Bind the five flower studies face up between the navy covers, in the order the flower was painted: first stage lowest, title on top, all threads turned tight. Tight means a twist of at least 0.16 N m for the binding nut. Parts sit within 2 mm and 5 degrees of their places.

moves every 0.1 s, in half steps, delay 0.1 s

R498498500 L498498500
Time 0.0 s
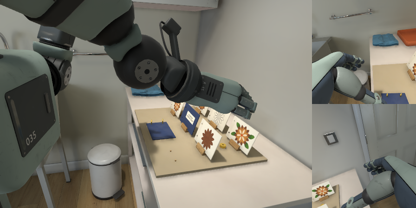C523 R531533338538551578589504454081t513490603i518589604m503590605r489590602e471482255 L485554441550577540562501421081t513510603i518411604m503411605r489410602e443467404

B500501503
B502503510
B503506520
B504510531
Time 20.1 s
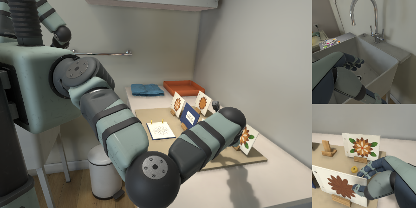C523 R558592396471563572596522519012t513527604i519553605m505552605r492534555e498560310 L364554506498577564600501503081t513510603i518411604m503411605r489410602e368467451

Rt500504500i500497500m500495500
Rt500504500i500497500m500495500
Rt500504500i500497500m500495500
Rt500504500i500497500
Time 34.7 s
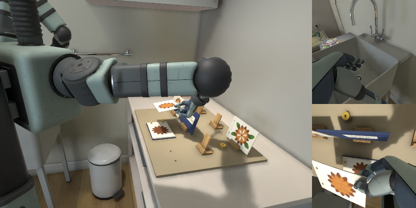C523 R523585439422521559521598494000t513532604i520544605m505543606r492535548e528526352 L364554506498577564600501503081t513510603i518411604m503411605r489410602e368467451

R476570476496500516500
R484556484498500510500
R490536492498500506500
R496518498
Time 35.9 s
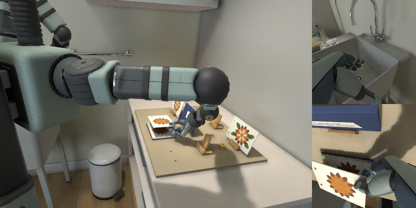C523 R519602434418514556510599490000t513532604i520544605m505543606r492535548e529532354 L364554506498577564600501503081t513510603i518411604m503411605r489410602e368467451

R496510500494500494500
R496508502494500494500
R496506500494500496500
R496504500496500496500
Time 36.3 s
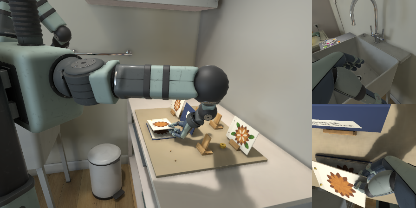C523 R518605434418519554513598485000t513532604i520544605m505543606r492535548e530532357 L364554506498577564600501503081t513510603i518411604m503411605r489410602e368467451

R496504500
hold
hold
hold
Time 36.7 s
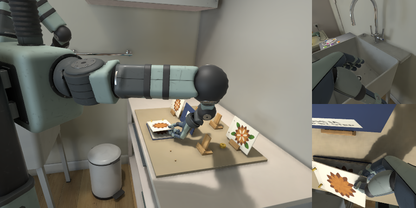C523 R518606434419521554515598484000t513532604i520544605m505543606r492535548e530532357 L364554506498577564600501503081t513510603i518411604m503411605r489410602e368467451

R498498500498500498500t500503499i500499499m500498499e500504504
Rt499500500i500499500m500499500e502506502
R498496500498500498500t500499500i500501500m500501500
R498496500498500496500
R498498500494498492500t500499500i500501500m500502500
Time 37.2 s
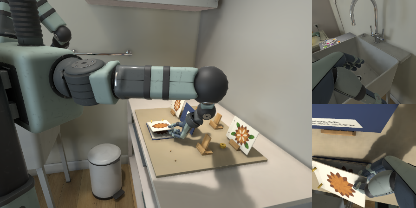C523 R518606434419523554516597483001t512531604i520545606m505544606r492535548e530532357 L364554506498577564600501503081t513510603i518411604m503411605r489410602e368467451

R496498500490498488500t500499500i500502500
R494500502486498480500t500495500i500505500m500505500
R494502504482498474500i500507500m500507500r500499504
R496500504477498470500t500497500i500505500m500506499
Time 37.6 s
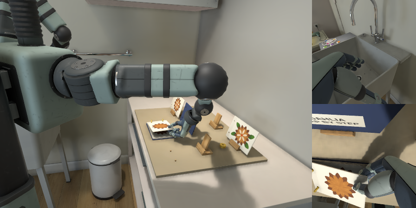C523 R518607435421534551525594476005t512529604i520547605m505546606r492535548e530530360 L364554506498577564600501503081t513510603i518411604m503411605r489410602e368467451

R494500502475498470500r500499505
R494502500477496472500r500500504
R498502496482496476500r500500503
R504500482490498486500
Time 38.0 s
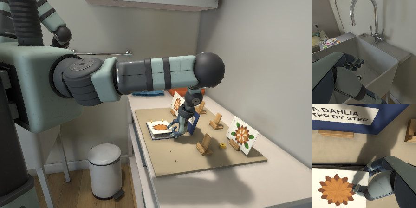C523 R518608435430558542545581462013t512526604i520552605m505552605r492534553e530525367 L364554506498577564600501503081t513510603i518411604m503411605r489410602e368467451

R507498468r500500501
R509494466
R507488472500500500500
R504486480
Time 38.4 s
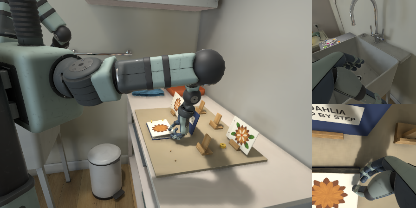C523 R520608430433564539550577459013t512526604i520552605m505552605r492534555e529524365 L364554506498577564600501503081t513510603i518411604m503411605r489410602e368467451

R500488490
R498494496
R498496498
hold
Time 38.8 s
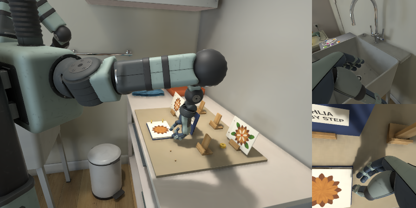C523 R521606427433564538550576459013t512526604i520552605m505552605r492534555e529523362 L364554506498577564600501503081t513510603i518411604m503411605r489410602e368467451

hold
R498490500
R500478504502500496500t500499500i500502500m500502500
R504464518506496492500t500497500i500504500m500504500
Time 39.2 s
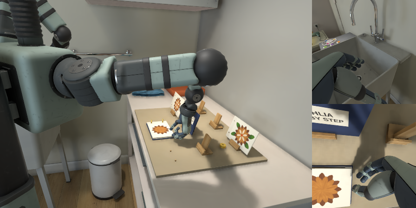C523 R521605427434564538550576459013t512526604i520552605m505552605r492534555e529523362 L364554506498577564600501503081t513510603i518411604m503411605r489410602e368467451

R509454530510492488500m500503500
R515452548512490480500
R517454562516488476500
R519456570518486474500
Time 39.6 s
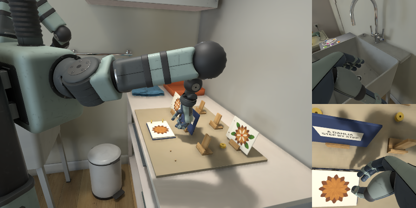C523 R524596435439569540561573468019t512523604i520556605m505555605r492534555e528519363 L364554506498577564600501503081t513510603i518411604m503411605r489410602e368467451

R519456570519484472500
R519456570519484472500e495486532
R519456572519486472500
R521462570519486472500
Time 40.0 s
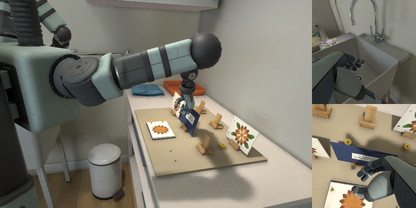C523 R529587451449574543577562486020t512523604i520556605m505555605r492534555e527514370 L364554506498577564600501503081t513510603i518411604m503411605r489410602e368467451

R521466570519486472500
R521472570519486472500
R519480570519486472500
R519490568517486472500
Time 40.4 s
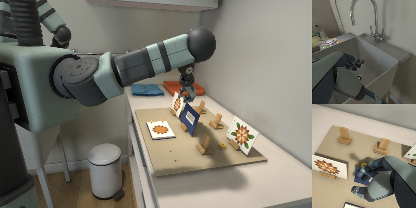C523 R534580467459577549589545503020t512523604i520556605m505555605r492534555e525511377 L364554506498577564600501503081t513510603i518411604m503411605r489410602e368467450

R519498566518486474500
R517508556516488478500
R513512544514490482500
R505512528510494486500
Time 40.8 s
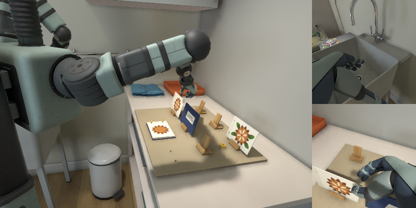C523 R538581481468577555595527517020t512523604i520556605m505555605r492534555e524513385 L364554506498577564600501503081t513510603i518411604m503411605r489410602e368467450

R500510512506498492500
R498504504
hold
hold
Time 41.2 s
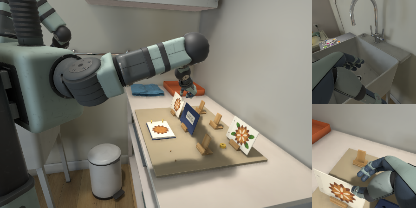C523 R539583484471576557596522520020t512523604i520556605m505555605r492534555e524515387 L364554506498577564600501503081t513510603i518411604m503411605r489410602e368467450

hold
hold
hold
R500498496
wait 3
R496504498
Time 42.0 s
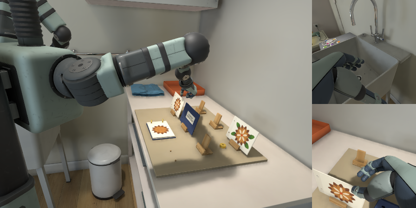C523 R539583484471576557596522520020t512523604i520556605m505555605r492534555e524515387 L364554506498577564600501503081t513510603i518411604m503411605r489410602e368467450

R496510498
R494518496
R492524496t500502500i500498500m500499500
R490526496t500505500i500495500m500495500
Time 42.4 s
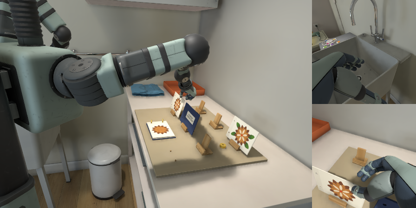C523 R538586483471577557596522520020t512523604i520556605m505555605r492534555e524516387 L364554506498577564600501503081t513510603i518411604m503411605r489410602e368467450

R490522496t501505499i500497499m500498499
R492516498t500501500i500498500m500499500
R496510498t500502500i500497500m500498500
Rt500503501i500496501m500496501
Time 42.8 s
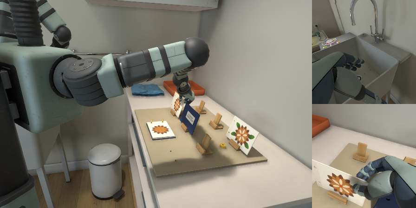C523 R537591483471576557596522520013t513527604i520552605m505553605r492534555e525518388 L364554506498577564600501503081t513510603i518411604m503411605r489410602e368467450

R498500498t500504500i500495500
Rt500505500i500494500m500495500
Rt500505500i500493500m500494500
Rt500505500m500494500
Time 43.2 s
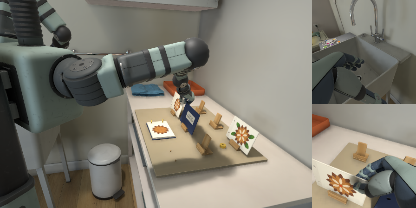C523 R537591483471576557596522520003t513532605i520546606m505547605r492534555e525518388 L364554506498577564600501503081t513510603i518411604m503411605r489410602e368467450

Rt500502500m500497500
Rt500505498i499497499m500499499
Rt501510496i499495498m499497497r500500498
Rt501512495i498495497m499496497
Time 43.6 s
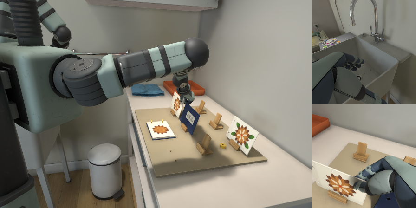C523 R537591483471576557596522520000t513532605i520544606m506545606r492534555e525518388 L364554506498577564600501503081t513510603i518411604m503411605r489410602e368467450

R500490500t501510496i499495498r500500497e502504498
R502480500t501508497m500497498
R504468496500500502500i499495498r500500498
R504460492498500508500r500500498
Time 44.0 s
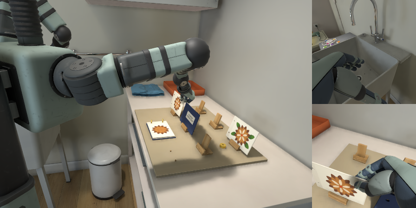C523 R537589483470577557595522520000t512533604i520544606m505545605r492534552e525518387 L364554506498577564600501503081t513510603i518411604m503411605r489410602e368466451

R500460484496500516500t501507498i499496499r500500498
R494466474492502524500r500500498
R489472464491502530500m500497499r500500498
R487478460491500534500
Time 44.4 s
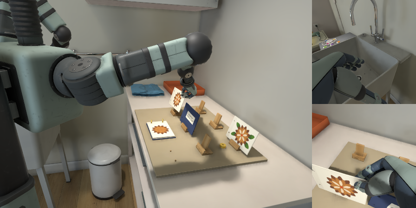C523 R537581479460574554592536518000t513533604i521544606m505545605r492534550e525515384 L364554506498577564600501503081t513510603i518411604m503411605r489410602e368466451

R483482456491500536500
R481488452489502536500r500501499
R479492450489502534500
R479496448489502534500
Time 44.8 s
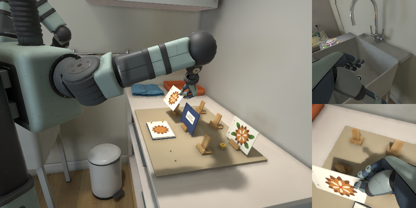C523 R533578469442565549579560513000t512533604i521543606m506545605r492535548e526513377 L364554506498577564600501503081t513510603i518411604m503411605r489410602e368466451

R479498444491500534500i498496498
R479500444491500534500
R477504444489502534500
R477508446489502536500
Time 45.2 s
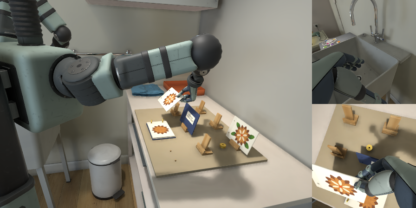C523 R528577457428552545561579507000t512533604i520543606m506545605r492535548e527515370 L364554506498577564600501503081t513510603i518411604m503411605r489410602e368466451

R479516446489500536500
R479526450491500534500
R479538452491502534500
R481550456491502534500
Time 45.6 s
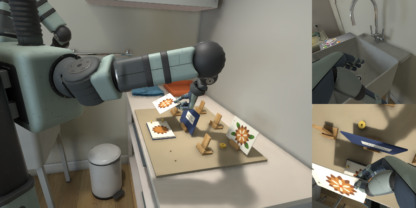C523 R524581446416535543538593499000t512533604i520544606m506545605r492535548e528519365 L364554506498577564600501503081t513510603i518411604m503411605r489410602e368466451

R483560460491500532500
R485566466491500528500
R490560474492502522500
R492550482496502514500
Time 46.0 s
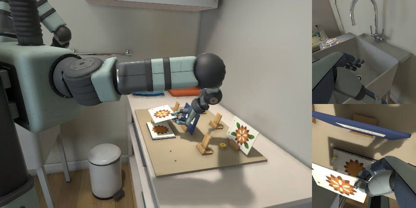C523 R521594438411518541516598491000t512533604i520544606m506545605r492535548e530526365 L364554506498577564600501503081t513510603i518411604m503411605r489410602e368466451

R494534490498500508500
R496518496
R496506500
R496500500
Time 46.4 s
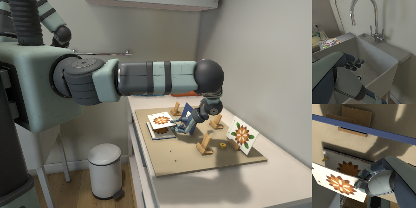C523 R520601436410513541510599490000t512533604i520544606m506545605r492535548e530530367 L364554506498577564600501503081t513510603i518411604m503411605r489410602e368466451

hold
hold
R498498500498500500500t502507498i499497499
R498500500496500500500
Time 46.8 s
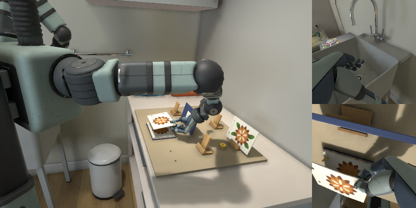C523 R520601436410513541510599490000t512533604i520544606m506545605r492535548e530530367 L364554506498577564600501503081t513510603i518411604m503411605r489410602e368466451

R498500500492502502500
R498500498488502504500
R498502498486502506500
R496502498486502506500
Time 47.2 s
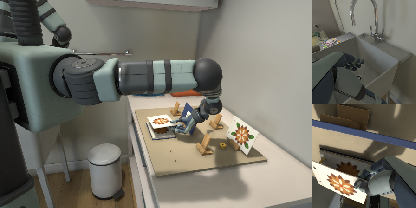C523 R520601436410514541508598483000t513533604i519544606m506545605r492535548e530530370 L364554506498577564600501503081t513510603i518411604m503411605r489410602e368466451

R496504498490500504500
R496506500492500500500
R498508500494500498500
R496510500494500496500
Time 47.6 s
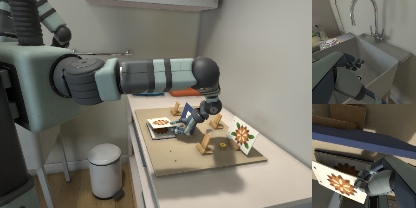C523 R520603436410515541505597475000t513533604i519544606m506545605r492535548e530529374 L364554506498577564600501503081t513510603i518411604m503411605r489410602e368466451

R496510500
R496506500496500498500
R498504500
hold
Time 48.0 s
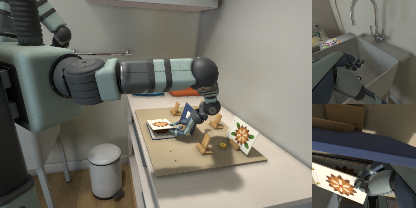C523 R520605436410518540507596472000t513533604i519544606m506545605r492535548e529530376 L364554506498577564600501503081t513510603i518411604m503411605r489410602e368466451

hold
hold
R496498500500500498500t501503499i500498499m500499499
Rt499500500i500499500m500499500
R498498498500500496500t500499500i500501500m500501500
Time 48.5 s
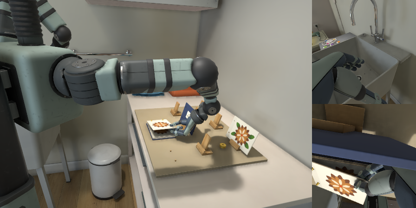C523 R520605436410519540508596472000t513533604i520544606m506545605r492535548e529530376 L364554506498577564600501503081t513510603i518411604m503411605r489410602e368466451

R498498498498500494500
R496498500498498492500t500499500i500501500m500502500
R496498500498496488500t500499500i500502500
R496500500496496480500t500495500i499505500m500505500e500492498
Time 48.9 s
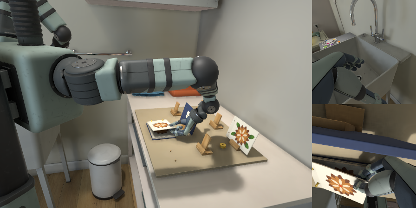C523 R520605436411523539512595471002t513532605i520546606m506547605r492535548e529529376 L364554506498577564600501503081t513510603i518411604m503411605r489410602e368466451

R496500502494494474500i500507500r500499504
R494502502493492468500r500499505
R494502502493492466500
R492502502493492466500i500501500r500500504
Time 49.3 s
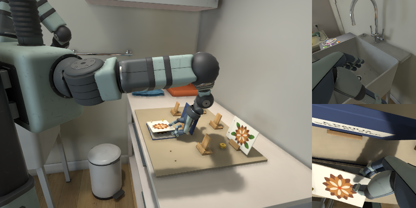C523 R520606437415540534530590469012t513527605i519552606m506551605r492534551e529526375 L364554506498577564600501503081t513510603i518411604m503411605r489410602e368467451

R494502500491492466500i500500499
R498502492494494474500
R504500480498496484500
R507500470
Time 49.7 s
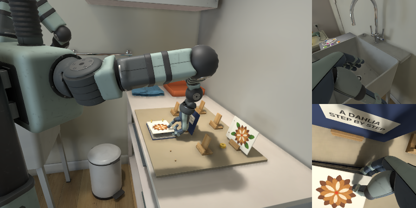C523 R519608436425561527552579467013t513527605i520552605m506552605r492534555e528522376 L364554506498577564600501503081t513510603i518411604m503411605r489410602e368467451

R509498464500500498500
R509492466
R507488472
R504488482
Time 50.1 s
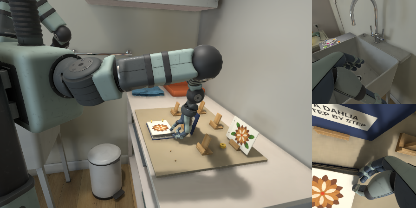C523 R522608429427563527554577467013t513527605i520552605m506552605r492534555e529521370 L364554506498577564600501503081t513510603i518411604m503411605r489410602e368467451

R500488492
R498492496
R498496498
hold
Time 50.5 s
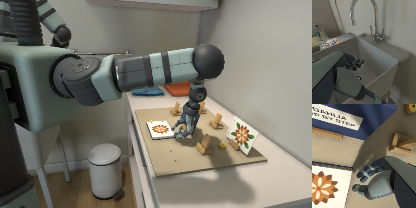C523 R523605427427563527554577467013t513527605i520552605m506552605r492534555e529521367 L364554506498577564600501503081t513510603i518411604m503411605r489410602e368467451

hold
R502490498
R508478494502500496500t500498500i500501500m500502500
R524462488508498492500t500496500i500503500m500504500
